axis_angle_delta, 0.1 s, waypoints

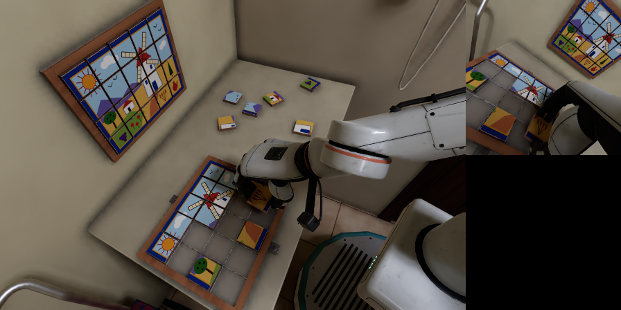R 461 191 901, 2 -1 -100, 98 17 2, 50, tips 21 31 177, 33 103 178, 9 102 178, -15 61 80, -32 59 72. Base. Camera 291 413 1437, 46 -39 -79, -72 -69 -8

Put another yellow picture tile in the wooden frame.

position: -2.2 2.3 -0.7; rotation: 0.11 0.22 0.97 5.1; gripper: 3.6; thumb: 0.1 1.7 -0.3; index: -0.1 -0.8 -0.1; middle: 0.0 -0.9 -0.2; ring: 0.0 0.0 0.0; little: 0.1 0.0 0.0
base: 0.1 0.1 0.0
